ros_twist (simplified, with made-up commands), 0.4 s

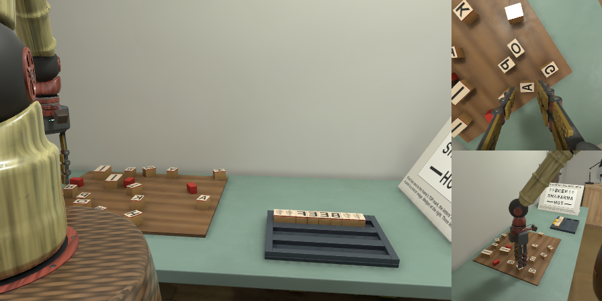R 603 91 75, 0 0 -100, -64 76 0, 44. Base. Camera -392 -195 386, 96 -14 -25, -14 -99 0

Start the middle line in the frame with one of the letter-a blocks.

twist: {linear: {x: 0.001, y: 0.003, z: -0.060}, angular: {x: 0.00, y: 0.00, z: 0.00}}
gripper: {position: 0.044}
cmd_vel: {linear: {x: 0.000, y: 0.000}, angular: {z: 0.000}}
